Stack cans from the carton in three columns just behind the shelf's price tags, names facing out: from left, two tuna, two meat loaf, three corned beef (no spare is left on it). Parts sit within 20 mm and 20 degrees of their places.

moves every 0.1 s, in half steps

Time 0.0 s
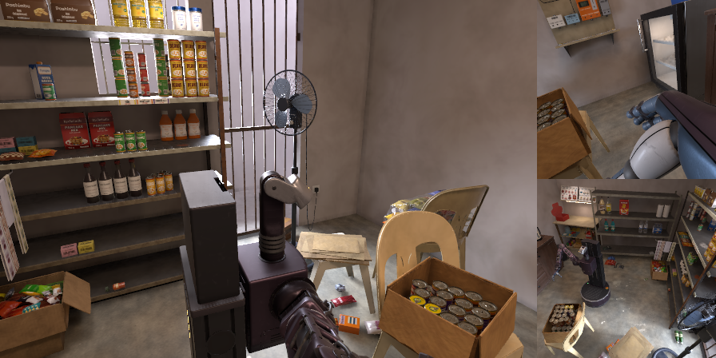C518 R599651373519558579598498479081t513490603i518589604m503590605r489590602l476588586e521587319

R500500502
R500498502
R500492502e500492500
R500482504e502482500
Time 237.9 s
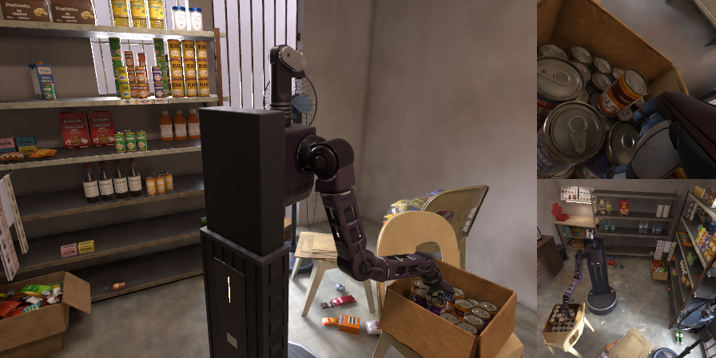C518 R648684478500600500597500524029t513512605i513571606m505537561r492534554l482533549e565624447

R500478500t502531491i503469492m500500497r500500498l501500498
R500452500r500500498
R500418502m500500497r500500498l500500498
R498396502r500500498l500500498
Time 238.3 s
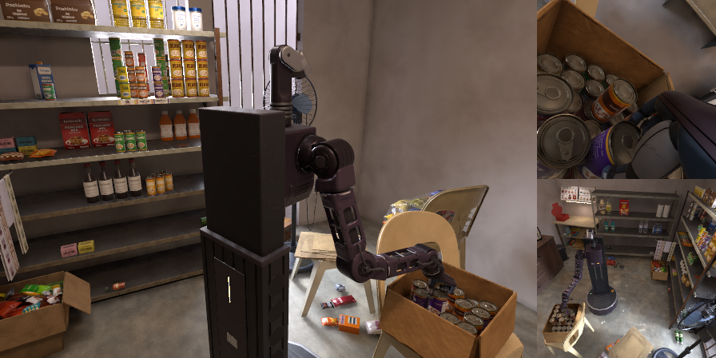C518 R648674478500600500597500524028t513513605i514570605m505537557r492534551l483533547e564624446

R498388502
R498400500m500500498r500500498l500500498
R500434500
R500470500
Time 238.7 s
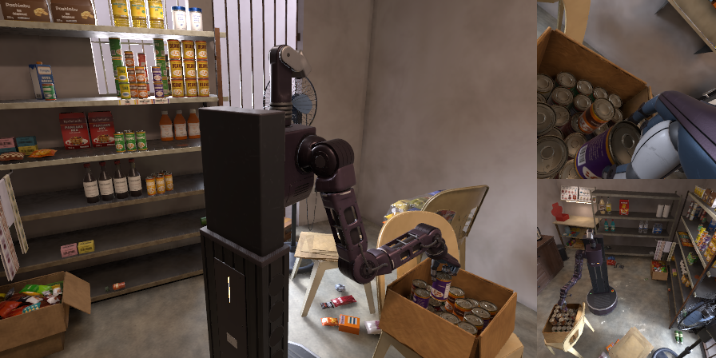C518 R648659478500600500597500524028t513513604i514570605m505537555r492534549l482533545e565624444

Rt503530491m500500498r500501499l500501499
hold
hold
R499498486500480498500m500501499r499501499l500501499
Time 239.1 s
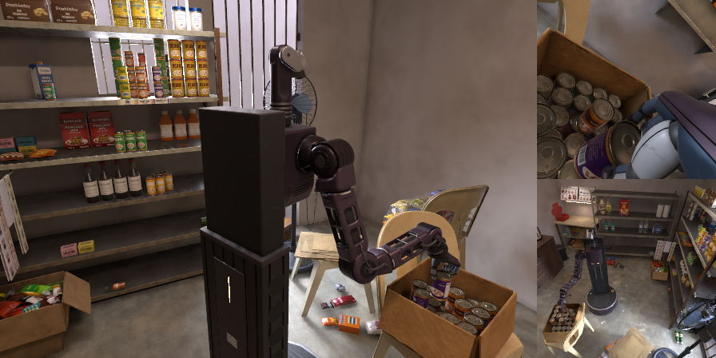C518 R648658478500600500597500524028t513513604i514570605m505537553r492534548l482534544e565624444

R497500470500460498500
R496500454500442498500
R495500448502434500500
R495500446502430500500
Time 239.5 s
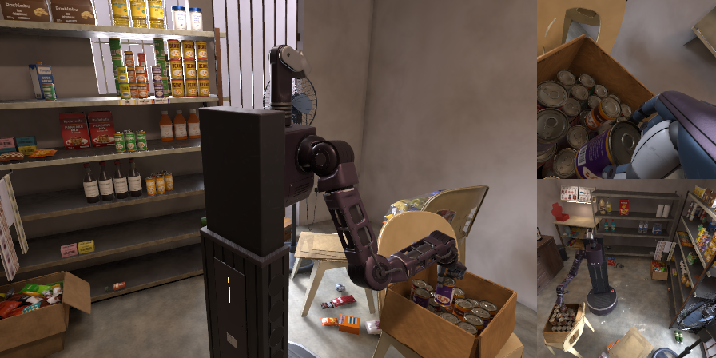C518 R647659471501600500584500554029t513513604i514570605m505538553r491535548l482535543e568619429

R495500444502428502500e539444416
R495500446500430500500
R496500450500434500500t504531491r500501499l500501500
R497504462500450500500
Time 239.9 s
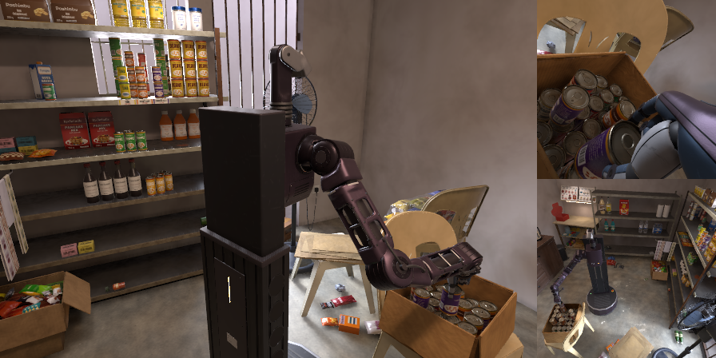C518 R646659461501600500553500585029t513513604i514570605m505538553r491535547l482535543e574609415

R498508474500466502500
R499512488500484500500
R498516496500492500500t503524495i501477496
R498512500t501508499i500492499
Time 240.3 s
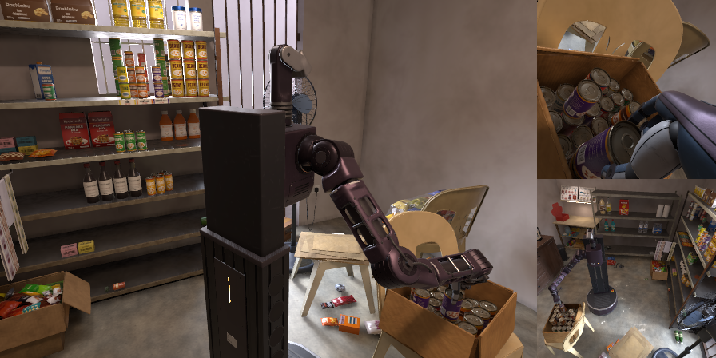C518 R646662457500600501538499592029t514512605i514570605m505538553r491536547l481535543e577607414

R498506502t500499500i500501500
Rt499497500i500503500
Rt499495500i500504501
Rt499486499i500511500m500499504r500499504l500499503
Rt499489500i499508500m500498506r500499503
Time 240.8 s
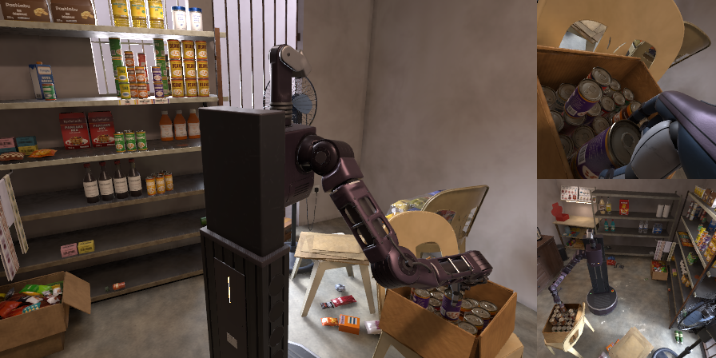C518 R646663457500600500538499592036t514508605i514575606m505538553r491536547l481535543e577607415

Rt499493500i499501499m500498506r500498506l500499503
Rt499499500m500500505r500500503
Rt500501500m500500504r500500503l501498503
R500500500500504500500r500500502
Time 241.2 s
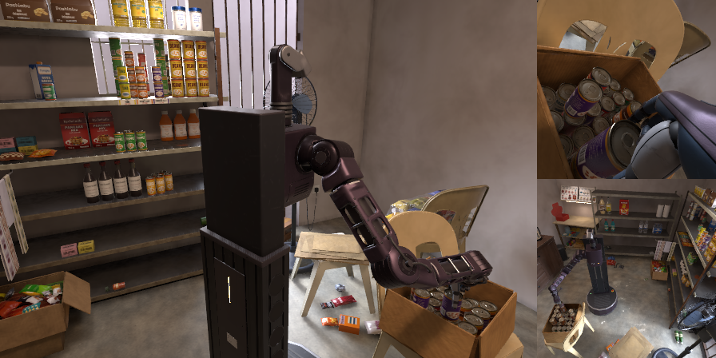C518 R646663457500600501538499592046t512499604i513578605m505536560r491534552l481534546e577607415

R500500500500520500500t500501500
R500498502500538500500r500500502l500500502
R498498502500554500500r500500501
R500498502500564500500e453532514
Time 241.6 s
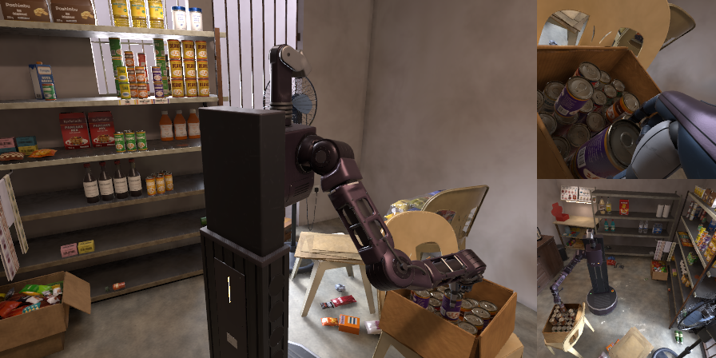C518 R646663457500600501556500583045t513500604i513578605m505536562r492534555l482533550e573609414

R500500502500568500500
R500500504500568498500
R500498504500568498500
R500500502500568500500
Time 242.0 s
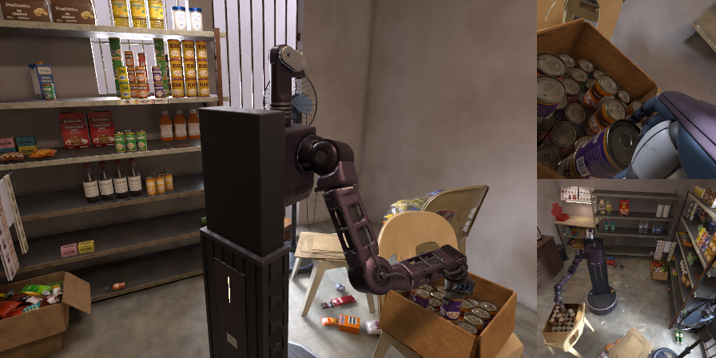C518 R646663457501600501586499551045t513500604i513578605m505536562r492534555l482533550e564617421

R500500502498568500500
R500500502498568500500
R500498504498570500500
R500498504500570500500e488520571
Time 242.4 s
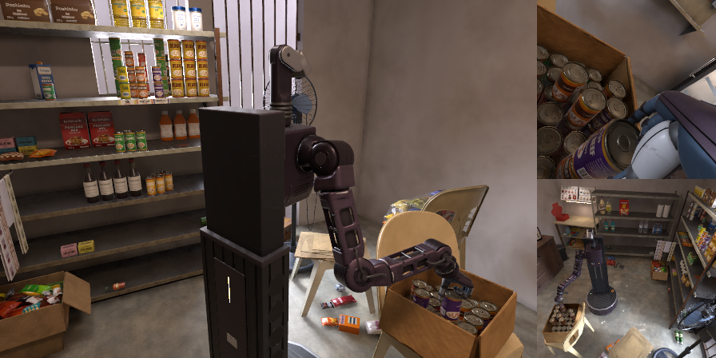C518 R647663457501600501599499514045t513500604i513578605m505536562r492534555l482533550e559623435

R500500504498568500500e502510548
R500500502498566500500
R500500502498560500500
R500500502500548500500t500505500i500494500e507504554
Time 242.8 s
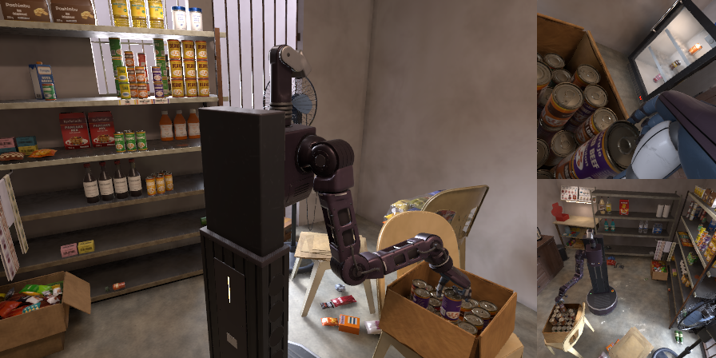C518 R647663457501600500594500466045t513500604i513578605m505536562r492534555l482533550e559625446

R498500502498530500500
R498500502t500505500i500494500
Rt500504500i500494500
Rt500504500i500494500
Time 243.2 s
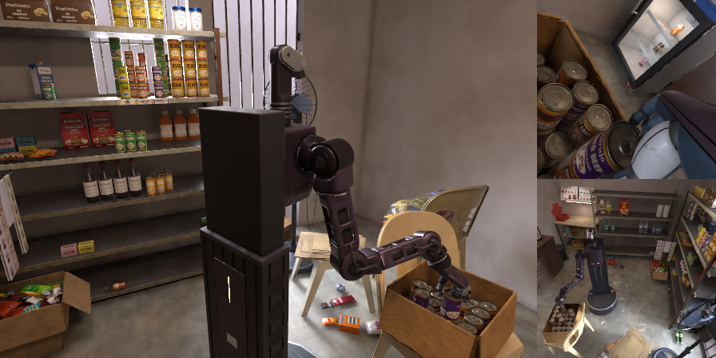C518 R647663457500600500588499453036t513505604i513571605m505536562r492534555l482533550e560626450

Rt500504500i500494500
Rt500499500i500500501
Rt501510500i501489499m500500499l501500499
Rt501522497i502478496m500500498r500500497l501500498
Rt502531494i503470492m500500497
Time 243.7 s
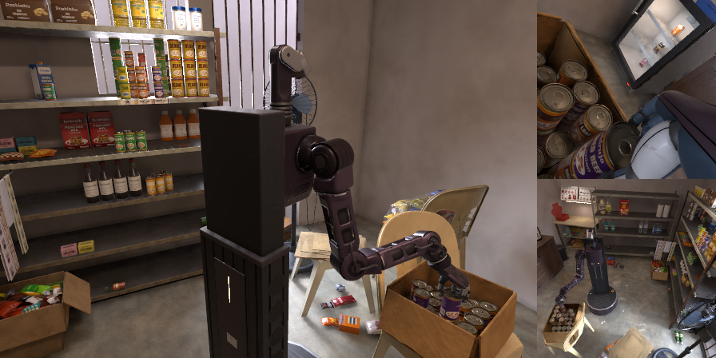C518 R647663458500600499589499454032t513507605i513568605m505536562r492534555l482533550e560626450

R500498500m500500497l501500498
R500490500t503532493i504469491m500500497r500500498l501500498
R500484500t502532493m500500497r500500498
Rr500500498l500500498
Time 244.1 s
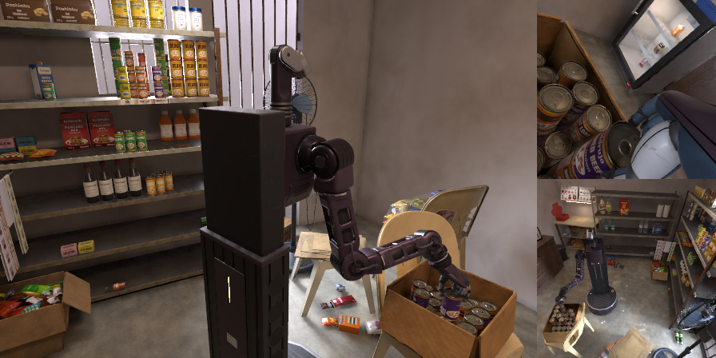C518 R647662457500600499589500454030t512509605i514567605m505536557r492534551l483533547e560626450

R498492502m500500497r500500498l500500498
R498494502
Rt504532493m500500498r500500498l500501498
hold
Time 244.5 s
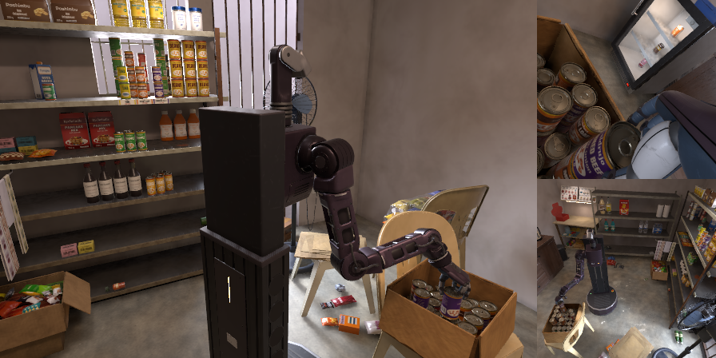C518 R647661458500600499589499454030t511509605i515567606m505536554r492534549l482533545e560625450

R500498500500488500500t505532493m500501499r500501498
R500498500502470500500
R500498498500450500500
R498498498500436500500
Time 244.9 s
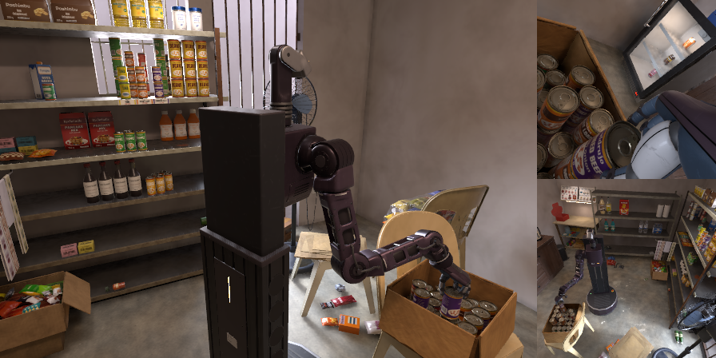C518 R647661458500600500595500469031t512509605i515567606m505537553r492535548l482534544e560625445

R498498498500430500500
R498498500502426500500
R498498500502428500500
R498498500500426500500t505532492m500501499r500501499l500501499
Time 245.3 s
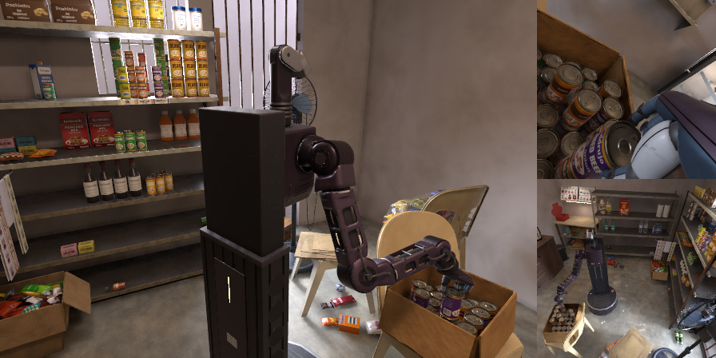C518 R647661457500600500599500515031t513509605i515567606m505537553r492535548l482534544e561621429

R498496500500428500500
R500496500502428502500
R500496500502428502500
R500498498502428500500
